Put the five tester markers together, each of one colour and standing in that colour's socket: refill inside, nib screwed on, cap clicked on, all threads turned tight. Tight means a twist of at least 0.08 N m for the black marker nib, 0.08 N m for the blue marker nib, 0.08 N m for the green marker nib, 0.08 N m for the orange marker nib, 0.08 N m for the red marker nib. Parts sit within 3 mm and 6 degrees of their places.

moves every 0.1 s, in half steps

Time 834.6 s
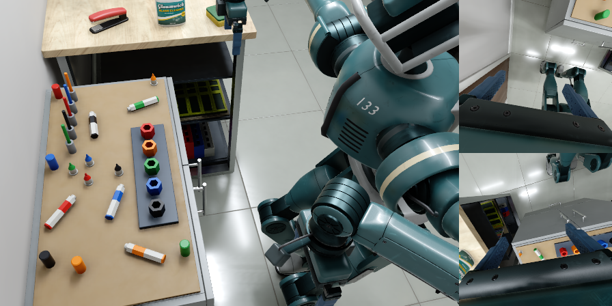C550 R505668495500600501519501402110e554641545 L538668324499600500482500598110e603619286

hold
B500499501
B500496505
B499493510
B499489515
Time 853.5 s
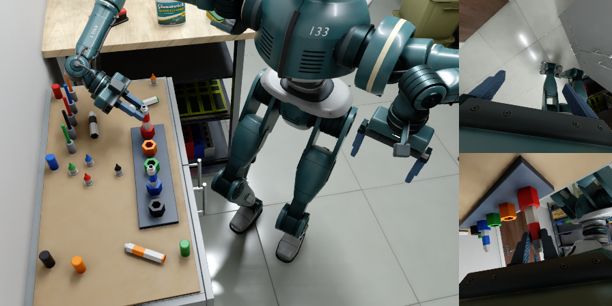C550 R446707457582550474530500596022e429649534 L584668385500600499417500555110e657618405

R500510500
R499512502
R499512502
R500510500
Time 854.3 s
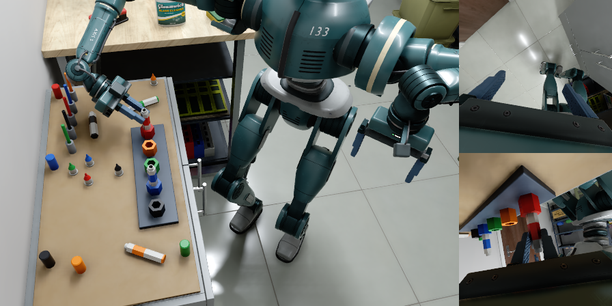C550 R446710457583550474530500595022e429650533 L584668385500600499417500555110e657618405

hold
R500500500500500500500
hold
R492488504
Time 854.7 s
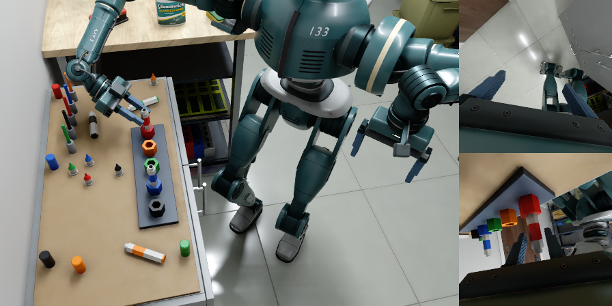C550 R446711457582550474530500595035e429650533 L584668385500600499417500555110e657618405

R476466507
R453460513501500506500
R433470522504500514500
R409482532511500530500e501482506
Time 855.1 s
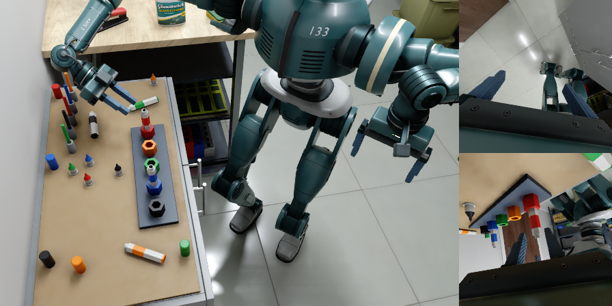C550 R434703461578558475530500595035e430648535 L584668385500600499417500555110e657618405

R386488544519502549500e505476509
R371490552523502563500e505480512
R365488557524500572500e506484515
R362486557524500574500e506488515
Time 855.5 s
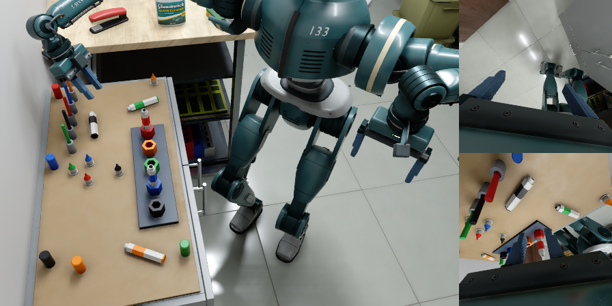C550 R406700473541590487532500595035e430644538 L584668385500600499417500555110e657618405

R362484557524502574500e504488511
R381490550522502562500
R418506534516500544500
R455514517508500525500
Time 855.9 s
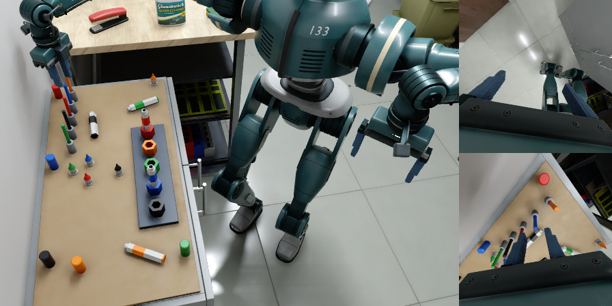C550 R384700482503600499533500594035e431642540 L584668385500600499417500555110e657618405

R484508507504500511500
R496502502
hold
hold
hold
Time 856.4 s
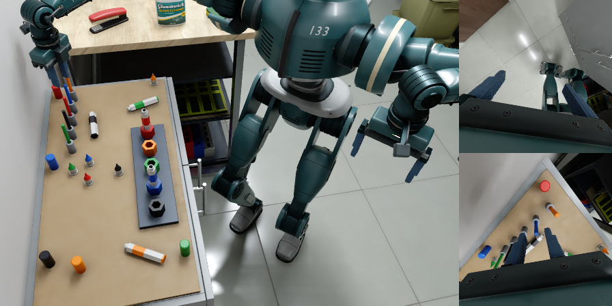C550 R382700482500600500533500594035e431643540 L584668385500600499417500555110e657618405

R507522498500500500490
R513538497
R508530499
hold
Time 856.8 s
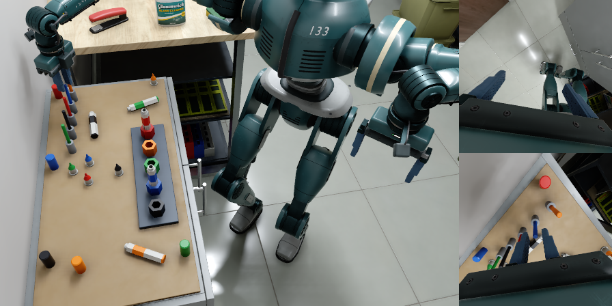C550 R384706482500600500534500594025e431644540 L584668385500600499417500555110e657618405

hold
hold
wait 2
R500500500498500499475
hold
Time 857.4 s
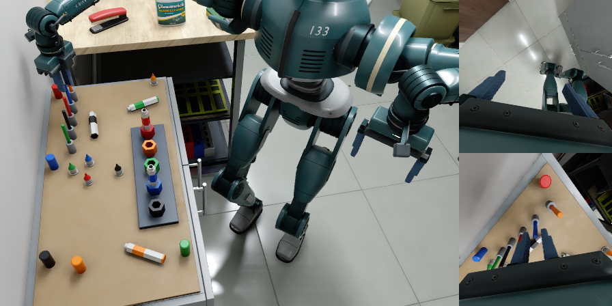C550 R384706482500600500534500594018e431644540 L584668385500600499417500555110e657618405

hold
hold
hold
hold
R500482500
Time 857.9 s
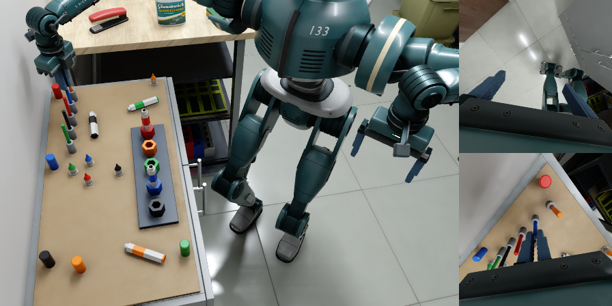C550 R384706482501600500534500594008e431644540 L584668385500600499417500555110e657618405

R500448500
R501424498502500501500
R503418497
R519434480
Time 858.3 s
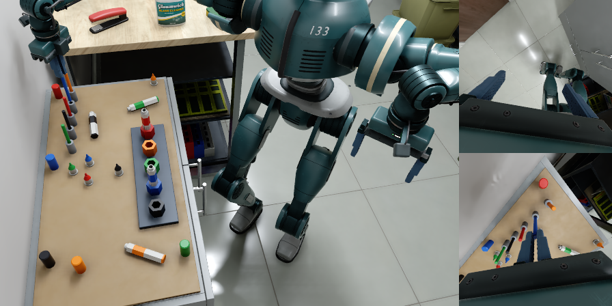C550 R384691482500600500533500594008e432642541 L584668385500600499417500555110e657618405

R545460452
R568480427e495480478
R585482412
R590480406
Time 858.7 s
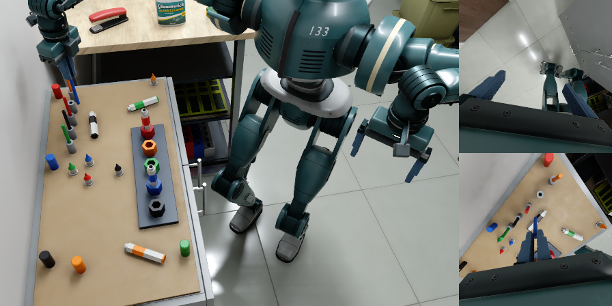C550 R398685467499600501534500594008e430638535 L584668385500600499417500555110e657618405

R593482406
R590482406
R590480406e494468428
R592480404e499464419
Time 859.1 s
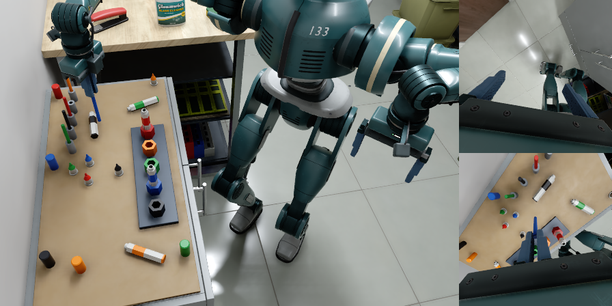C550 R418680447499600501533499594008e428632521 L584668385500600499417500555110e657618405

R592478404e504466413
R589480408e510470410
R590480406e518470403
R590480406
